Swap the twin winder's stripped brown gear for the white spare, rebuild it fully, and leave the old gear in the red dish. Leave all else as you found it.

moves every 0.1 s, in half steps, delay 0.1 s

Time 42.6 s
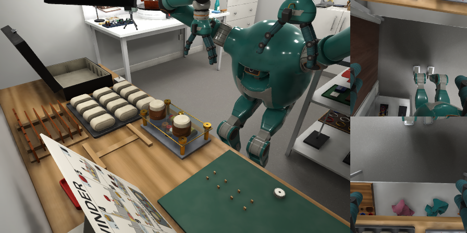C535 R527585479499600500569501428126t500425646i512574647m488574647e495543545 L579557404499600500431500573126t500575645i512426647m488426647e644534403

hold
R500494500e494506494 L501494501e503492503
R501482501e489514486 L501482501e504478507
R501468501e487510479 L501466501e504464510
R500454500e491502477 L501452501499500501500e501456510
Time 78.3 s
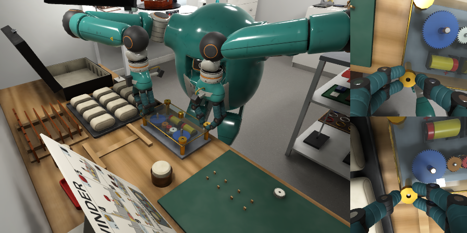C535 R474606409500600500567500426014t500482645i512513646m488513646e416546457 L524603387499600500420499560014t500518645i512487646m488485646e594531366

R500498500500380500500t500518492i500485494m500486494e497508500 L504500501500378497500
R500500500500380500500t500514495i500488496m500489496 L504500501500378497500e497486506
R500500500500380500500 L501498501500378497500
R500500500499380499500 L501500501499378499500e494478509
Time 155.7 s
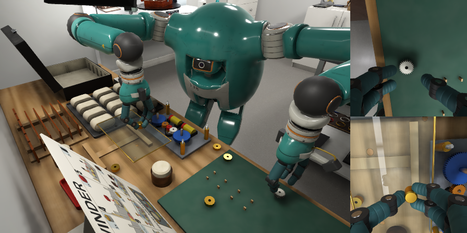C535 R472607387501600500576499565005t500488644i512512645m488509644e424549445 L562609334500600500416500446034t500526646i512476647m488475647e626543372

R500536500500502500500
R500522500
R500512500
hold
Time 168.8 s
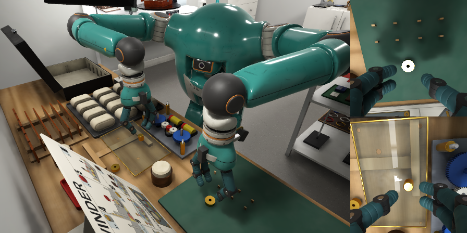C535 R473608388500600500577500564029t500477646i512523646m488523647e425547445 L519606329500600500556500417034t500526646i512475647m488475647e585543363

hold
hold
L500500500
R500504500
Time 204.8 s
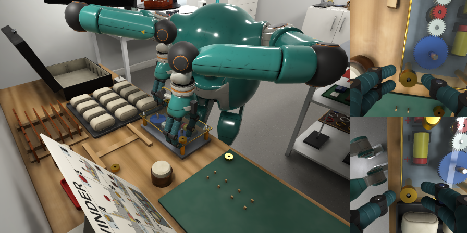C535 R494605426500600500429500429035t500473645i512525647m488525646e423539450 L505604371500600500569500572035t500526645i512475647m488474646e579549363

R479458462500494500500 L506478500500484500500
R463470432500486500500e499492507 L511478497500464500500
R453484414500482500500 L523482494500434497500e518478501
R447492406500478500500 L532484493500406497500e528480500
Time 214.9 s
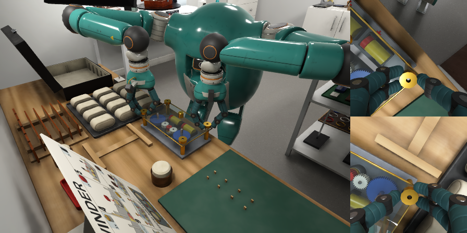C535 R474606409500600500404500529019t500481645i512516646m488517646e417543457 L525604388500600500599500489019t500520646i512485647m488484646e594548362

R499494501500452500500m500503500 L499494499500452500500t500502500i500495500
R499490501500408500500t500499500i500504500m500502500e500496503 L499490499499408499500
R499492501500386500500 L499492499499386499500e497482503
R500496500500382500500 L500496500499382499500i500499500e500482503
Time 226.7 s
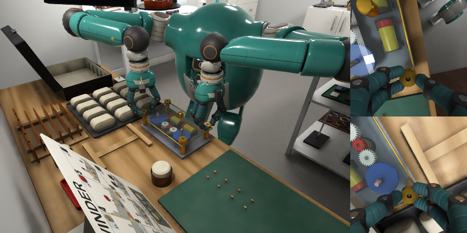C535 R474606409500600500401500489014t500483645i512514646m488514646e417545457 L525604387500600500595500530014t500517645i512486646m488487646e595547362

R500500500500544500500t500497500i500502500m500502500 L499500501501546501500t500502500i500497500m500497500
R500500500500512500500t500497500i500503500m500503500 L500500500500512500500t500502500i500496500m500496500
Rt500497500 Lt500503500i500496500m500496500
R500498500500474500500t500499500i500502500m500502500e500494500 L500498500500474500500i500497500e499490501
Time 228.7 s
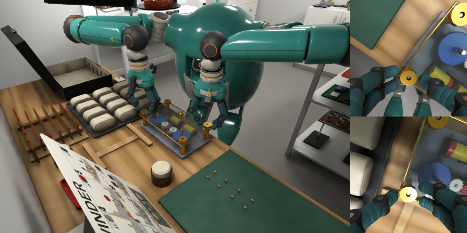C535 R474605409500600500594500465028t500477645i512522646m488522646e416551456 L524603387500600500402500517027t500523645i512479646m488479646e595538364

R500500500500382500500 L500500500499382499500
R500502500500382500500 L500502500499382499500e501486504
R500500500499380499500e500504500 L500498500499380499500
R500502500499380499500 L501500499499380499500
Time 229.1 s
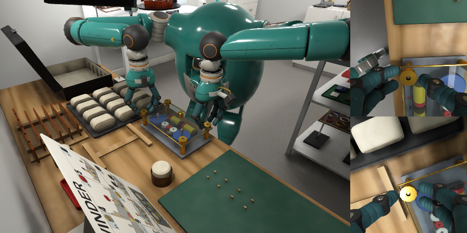C535 R474605409500600500587500550028t500477645i512522646m488522646e416553456 L524603388500600500424500435027t500523645i512479646m488479646e594535365

R500500500499382499500 L500502500500382500500
R500506500500382500500t500504500i500496500m500495500 L500508500499382499500t500495500i500504500m500505500
R500504500499382501500 L500504500499382499500
R500504500500406500500t500504500i500496500e500506497 L500502500499406499500i500504500
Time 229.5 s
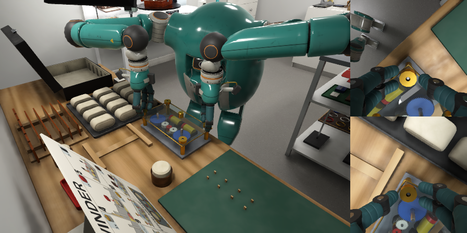C535 R474605409500600500517500598026t500477645i512521646m488521646e416555456 L524604387500600500501500400026t500522645i512479646m488479646e594533366

R500502500500454500500t500504500i500496500m500495500 L500500500500454500500t500501500i500504500m500505500e501490504
R500500500500488500500t500499500i500496500m500495500 L500500500500488500500t500501500i500504500m500505500
Ri500496500m500495500 Li500504500m500499500
R500502500500500500500i500496500m500500499 Lt500496499i500502499m500502499
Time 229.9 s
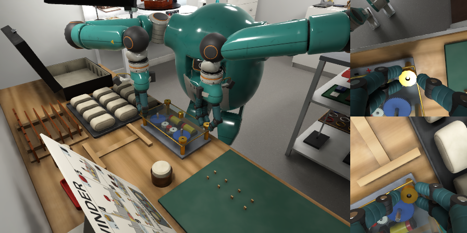C535 R474606409500600500475500597019t500480646i512516646m488516647e416555456 L524604387500600500542500409019t500520646i512483647m488484647e594531366

Ri500495500 Lt500490497i500505498m500506498
Rt500505499i500498499m500495499 Lt500489496i500506497m500508497
R500500500500508500500t500512496i500493497m500489497 L500500500500508500500t500489496i500508497m500509497
R500500500500548500500t500513495i500491496m500488496 L500500500501546501500t500488495i500510496m500510496
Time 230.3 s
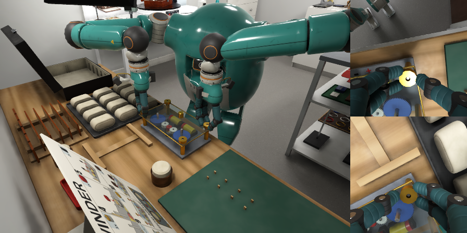C535 R474606409500600500475500597018t500479645i512514647m488516646e416555456 L524604387500600500542500409016t500518645i512485646m488485646e594531366

R501500499500590500500t500514494i500489495m500488495 L500500500501588501500t500487495m500511496
R500498500500610500500t500513495i500490496 L501500501501610501500t500486494i500510496
R500498500500614500500m500489496e500488503 L501500501500614500500t500487495e500508497
R500498500500614500500 L501500501500614500500
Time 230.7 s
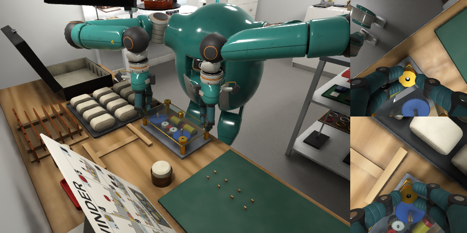C535 R474606409500600500529500596014t500482645i512513646m488513646e416555456 L524604387500600500490500401014t500517645i512485646m488486646e595534365

R500498500500614500500 L501498501501616501500t500485494i500512496m500512496
R500498500501614501500 L503500500501614501500t500482492i500513495m500514494e503512497
R500498500501614501500 L501500499501614501500t500480491i500514494m500515494
R500498500500614500500e501486501 L501498499501614501500
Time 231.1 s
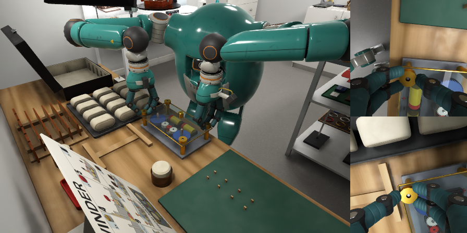C535 R474606409500600500591500542014t500482645i512513646m488513646e416553456 L524604388500600500419500441014t500517645i512486646m488486646e595536365

R500498500500614500500 L501500499501614501500
R500498500500614500500 L501500499500614503500e501508499
R500498500500614500500 L501498499500614503500
R500498500500616500500 L501498499500614500500
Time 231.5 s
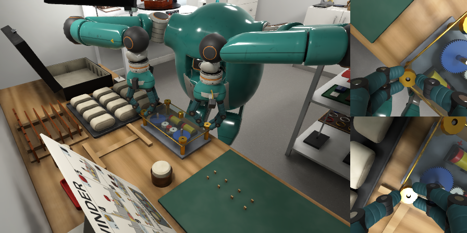C535 R474606409500600500592500460014t500482645i512513646m488513646e416551456 L524604388500600500402500522014t500517645i512486645m488487646e595539364

R501498499500616500500e501488501 L500500497500614500500e496510499
R503498500500614500500 L500500497501614501500
R503498500500614500500 L500498497500614503500
R501498499501614499500t500514494m500488495 L500498497500614503500e501510499
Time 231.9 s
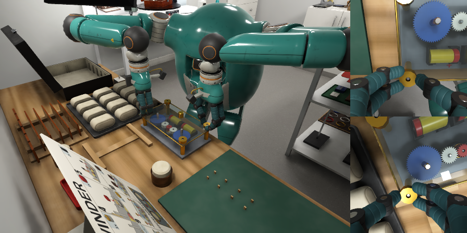C535 R474606409500600499531500405014t500482645i512513646m488513646e416550457 L524604388501600500451500587013t500517645i512486645m488487646e594541363

R500498500501614499500t500516493i500489495m500487494 L499498499501614501500
R501498499500614500500t500518492i500488495m500485493e501486501 L499498499501614501500e497506500
R503498500500606500500t500517493m500486494 L499498499501606501500
R503498500500568500500t500514495i500491497m500489496 L499498499501568501500
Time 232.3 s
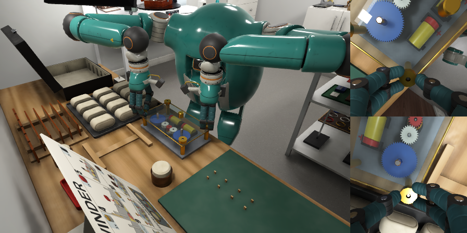C535 R474606409500600500450500414013t500482645i512512646m488512646e416548457 L525604388501600500533500595014t500517645i512486645m488487646e595543363

R501498499500526500500t500516493i500490496m500487494 L497498500501526501500
Rt500518492i500488495m500485493
Ri500487495m500484493
R500498500500506500500
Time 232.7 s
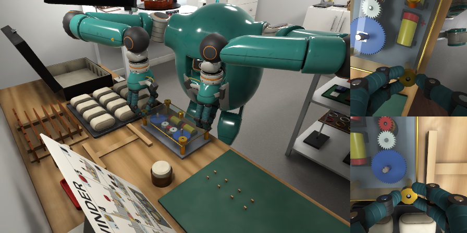C535 R474606409500600500426500433013t500482645i512512646m488513646e416547457 L525604388500600500559500581014t500517645i512486645m488487646e595544363

R500498500500538500500
R500498500500566500500
R501498499500552500500
hold
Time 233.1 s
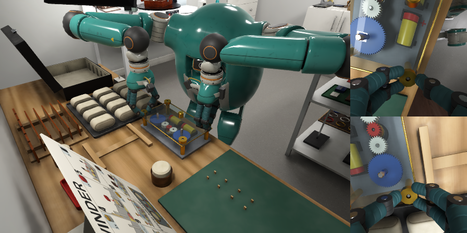C535 R474606409500600500411500454013t500482645i512512646m488513646e416547457 L525604388500600500559500581014t500517645i512486645m488487646e595544363

hold
hold
R500498500500540500500
R500498500500572500500t500518492i500489495m500483492e499488501
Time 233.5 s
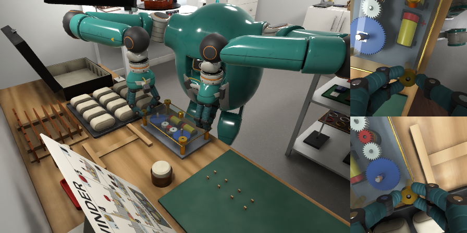C535 R474606409500600500408500461013t500482645i512511646m488513646e417547457 L525604388500600500559500581014t500517645i512486645m488487646e595544363

R500498500500554500500
R501498501500522500500
hold
hold
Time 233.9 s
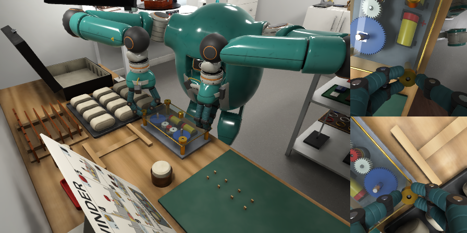C535 R474606409500600500400500495013t500483644i512511646m488514646e417546457 L525604388500600500559500581014t500517645i512486645m488487646e595544363

Rt500514494i500492497m500486494 Lt500484494i500510497m500510496
Rt500505498i500497499m500495498 Lt500495498i500504499m500504499
Rt500499500i500501500m500501500 Lt500501500i500499500m500499500
Rt500498500i500502500m500502500 L497500500t500502500i500498500m500498500
Rt500497500i500503500m500502500 Lt500502500i500497500m500497500
R499500501t500496500i500504500m500503500 Lt500503500i500496500m500496500
Rt500492501i500512500m500509500 Lt500507500i500492501m500490500
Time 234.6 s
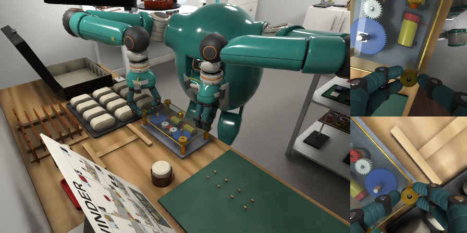C535 R474606409500600500400500496018t500480645i512514646m488517647e417545457 L524604388500600500559500581020t500521645i512484646m488484646e595544363

Rt500495501i500513500m500508500
Ri500509500 Lt500503500i500494500
Ri500503500m500502500 Li500497500
Lm500499500
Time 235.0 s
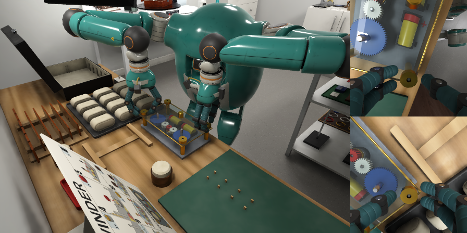C535 R474606409500600500400500496034t500474646i512526646m488525647e417546457 L524604388500600500559500581034t500527646i512477647m488475646e595544363

Ri500499500
L500498500
Li500499500
R500496500t500496500i500504500m500504500 L500496500t500504500i500495500m500496500
R500484500t500487500i500512500m500512500 L499484499t500513500i500487500m500488500
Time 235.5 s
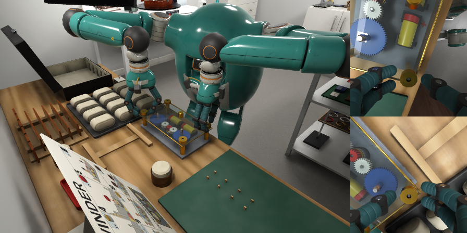C535 R474606409500600500400500496034t500474646i512525646m488525647e417546457 L524604388500600500559500581034t500526646i512475646m488474646e595544363

R499470499500496500500t500482500i500518500m500518500 L496470493500494500500t500518500i500482500m500482500
R486464492500484500500 L481468479499462499500
R472466480501466499500 L466476463499428499500m500491500e477480503
R456476468500436497500 L450486451499406499500
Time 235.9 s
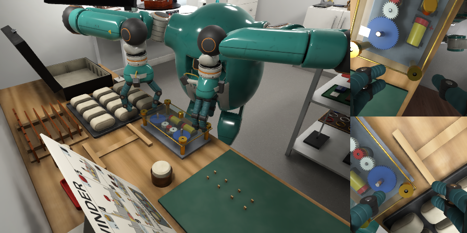C535 R472600408499600500401499488067t500457646i512541647m488541647e417543458 L522598385500600500543500590067t500543646i512459647m488458647e594542363

R445486462499410499500 L444492442497396500500
R439496459499398501500 L443498441497392500500
R439498457499396501500e499508499 L444500440497390500500e456492505
R437500455500396500500e500506497 L444500440497390500500
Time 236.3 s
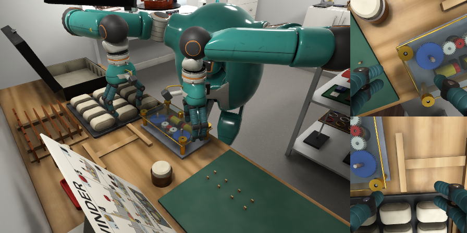C535 R460597399500600500429500430070t500456646i512543646m488543647e416545459 L510597373500600500468500595071t500544646i512457646m488457647e585540364

R437498455499396499500e501508493 L444500440497392500500
R439500457497394500500e503512491 L443500441497392500500
R439500457497394500500e506512489 L444502442497392500500
R439500457499396501500e508510483 L450504448497392500500
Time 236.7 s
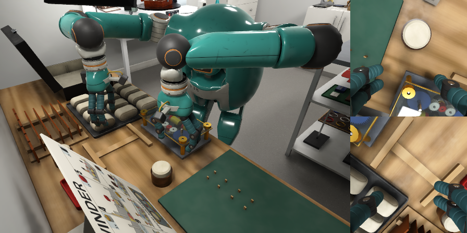C535 R447597390501600500497500400070t500456646i512543646m488543647e416547458 L498597360501600501409500542071t500545646i512457646m488457647e574540365

R440500458499398501500e511506480 L457510452496394501500
R442504459499400501500e513506479 L470520465497396500500
R442498457497400500500 L483520480499396501500
R443502458497400500500 L493524493499410501500
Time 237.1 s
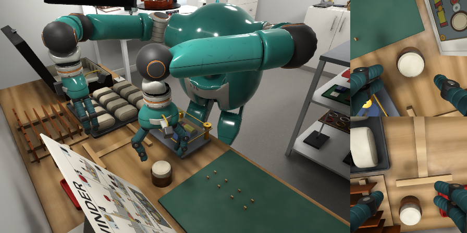C535 R434597380500600500566500425070t500456646i512543646m488543647e418549454 L490600351501600500406501465071t500545646i512457646m488457647e563540368

R445506459497400500500 L499518499499448501500
R446506461499400501500
R452514466497396503500
R462524473496392501500e518506476 L500498500500500500500
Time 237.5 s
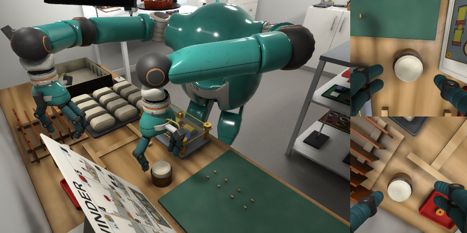C535 R422598372501600501599500489071t500456646i512543646m488543647e423551446 L489603351500600500422500437071t500545646i512457646m488457647e562541368

R479530485497390500500e510508490
R491528494499396501500e503512497 L500500500
R499518499499434501500e499508501
R500508500
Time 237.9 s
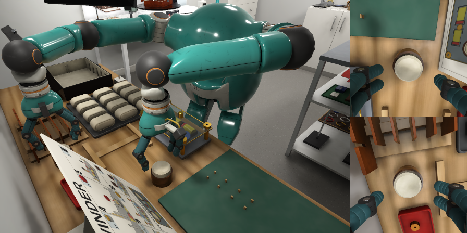C535 R417604369500600500580500560071t500456646i512543646m488543647e426553443 L489602351500600500423500437071t500545646i512457646m488457647e562541368

hold
hold
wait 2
R500498500
hold
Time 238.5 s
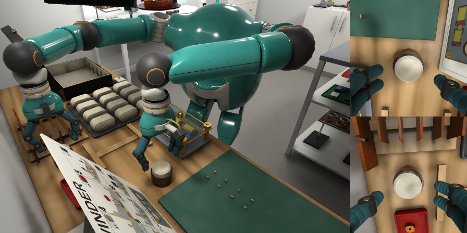C535 R418605369500600500578500563071t500456646i512543646m488543647e426553443 L489603351500600500422500437071t500545646i512457646m488457647e562541368

hold
hold
R499518501 L501518499
R499538501 L501538499
R499552499 L501552499
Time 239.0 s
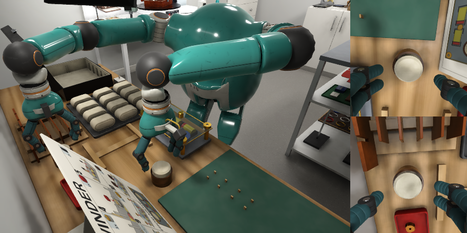C535 R418605369500600500578500563071t500456646i512543646m488543647e426554443 L489604351500600500422500437071t500545646i512457646m488457647e562542368

R500552497t500504500i500496500m500496500 L501552499t500496500i500504500m500504500
R500546500t500505500i500495500m500495500 L503546500t500495500i500505500m500505500
R500534500t500505500i500495500 L500532500t500495500i500505500m500505500
R500518500t500505500i500495500m500495500 L500518500t500495500i500505500m500505500
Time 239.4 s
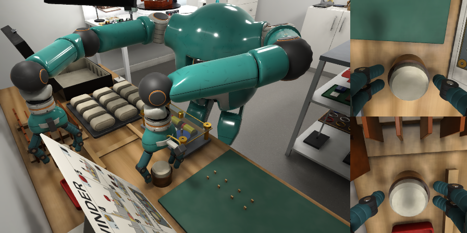C535 R417616369500600500578500563066t500458646i512541646m488541647e425559443 L490615351500600500423500437066t500542646i512459646m488459647e562547367

Rt500505500i500495500m500495500 Lt500495500i500505500m500505500
Rt500505500i500495500m500495500 Lt500495500i500505500m500505500
Rt500505500i500495500m500495500 Lt500495500i500505500m500505500
Rt500501500i500495500m500495500 Lt500499500i500505500m500505500
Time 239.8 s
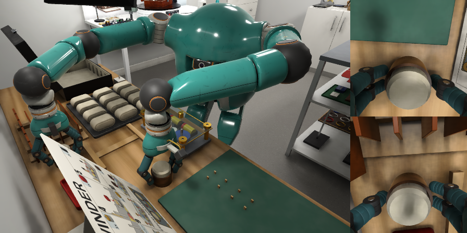C535 R417619369500600500578500563055t500464646i512536646m488536647e425560443 L490617350500600500423500437055t500537646i512465646m488464647e562548367

Rt500507499m500494499 Lt500493498m500505499
Rt500523494i500484497m500483496 Lt500477493i500516496m500516496
Rt500538485i500473492m500473491 Lt500462485i500527492m500527492
R500496500t500541482i500469490m500469490 L500496500t500460483i500531490m500531490
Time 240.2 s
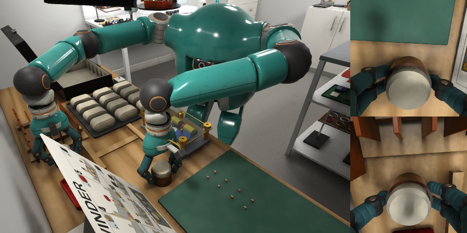C535 R417619369500600500578500563050t500466646i512533647m488533647e425560443 L490617351500600500423500437050t500534645i512467646m488467646e562548367

R500474500t500541482i500468489m500467489 L500476500t500460483i500532490m500532490
R501448501500498500500 L499454501
R506422503m500466489 L500428503
R516410507 L503416508
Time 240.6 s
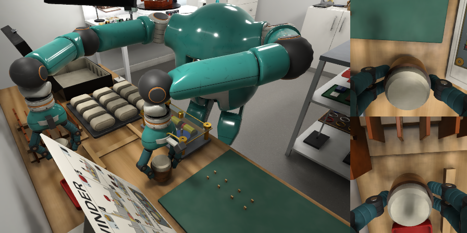C535 R417611369500600500577500563049t500468645i512533646m488534647e425558443 L490610351500600500422500437049t500533644i512467646m488467646e562546367

R544422524500498500500e485458527 L516422535
R572446543 L529440565
R591472553 L540464585501498499500
R599490556 L543486593e544470498
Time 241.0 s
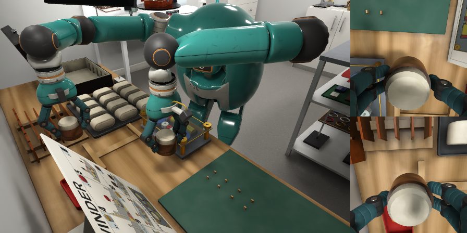C535 R429596375500600499577501564049t500467645i512533646m488533647e422550448 L494595360500600500423499437049t500533644i512467646m488467646e567537367

R602500556501498499500 L540498590
R601500557 L537502585
R601502557501498499500e497492506 L529508565
R602502556 L520512542
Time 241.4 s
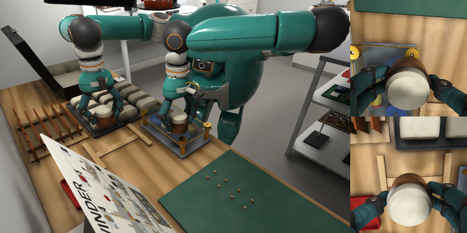C535 R450596388500600499576501565049t500467645i512533646m488533647e418550454 L502595379500600499423499436049t500533644i512467646m488467646e575532367

R602500556501498499500 L510510521
R602502556
R597502553500498500500
R588502548
